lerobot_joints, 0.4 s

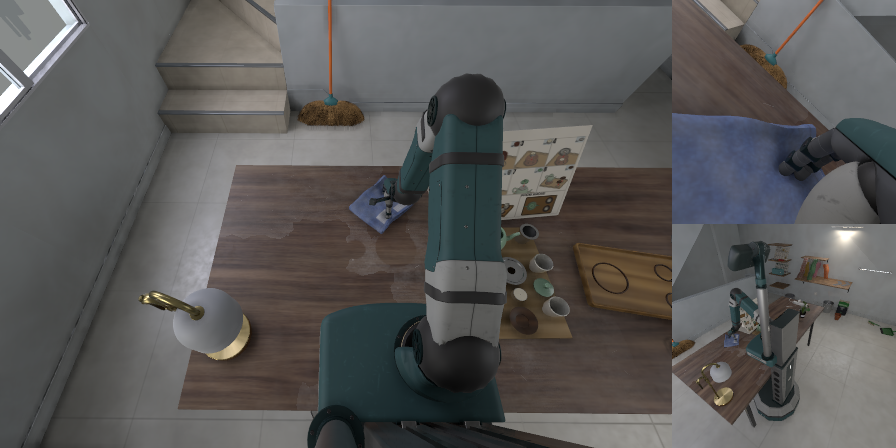R joints 2 52 116 -23 0, 569 -3 25, -3 0 -100, 100 -3 -3, 92, tips 16 -8 123, 21 95 126, 4 103 125. Torso joints 663. Base. Head 0 60. Camera 5 173 848, 50 0 -87, 0 -100 0
{"j1.pos": 2.1, "j2.pos": 52.3, "j3.pos": 115.6, "j4.pos": -23.3, "j5.pos": -0.1, "grip.pos": 96, "thumb_x.pos": 16.0, "thumb_y.pos": -8.3, "thumb_z.pos": 122.7, "index_x.pos": 21.0, "index_y.pos": 94.9, "index_z.pos": 126.5, "middle_x.pos": 3.9, "middle_y.pos": 103.4, "middle_z.pos": 125.3, "t1.pos": 662.7, "forward.pos": 0.0, "left.pos": 0.0, "turn_left.pos": 0.0, "pan.pos": 0.1, "tilt.pos": 60.0}

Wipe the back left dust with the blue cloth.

{"j1.pos": 2.5, "j2.pos": 59.0, "j3.pos": 95.7, "j4.pos": -9.7, "j5.pos": -0.1, "grip.pos": 99, "thumb_x.pos": 15.6, "thumb_y.pos": -7.4, "thumb_z.pos": 123.3, "index_x.pos": 21.5, "index_y.pos": 95.3, "index_z.pos": 126.4, "middle_x.pos": 4.0, "middle_y.pos": 108.9, "middle_z.pos": 125.4, "t1.pos": 662.4, "forward.pos": 0.1, "left.pos": 0.0, "turn_left.pos": 0.0, "pan.pos": 0.1, "tilt.pos": 60.0}
